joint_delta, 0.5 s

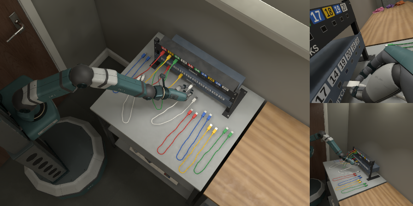R joints 35 54 83 -23 72, 719 -417 899, 86 10 -50, 10 -99 -2, 2, tips 16 35 124, 16 60 125, 7 45 63. Torso joints 573. Base. Camera 111 -866 2480, 25 29 -92, 75 -67 -1

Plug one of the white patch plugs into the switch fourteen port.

R494509470539520498t500506498i501494498m500500501 B500500500
